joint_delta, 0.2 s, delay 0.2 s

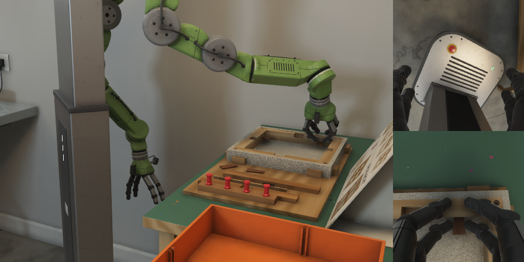R joints 17 -4 57 32 52 -81 49, 608 -247 878, 41 34 -85, 64 -77 0, 15, tips 18 -16 147, 18 16 147, -18 16 146, -18 -16 147. L joints -2 -23 -8 70 27 -42 116, 138 153 571, 6 -17 -98, 43 -89 18, 126, tips 18 74 147, 18 -74 147, -18 -74 147, -18 74 147. Torso joints 808. Base. Camera -395 -1419 1308, 41 87 -28, 91 -42 2

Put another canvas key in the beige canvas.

R507465557519514451532504t500498500i500502500m500502500r500498500 Lr500500500 B500500500
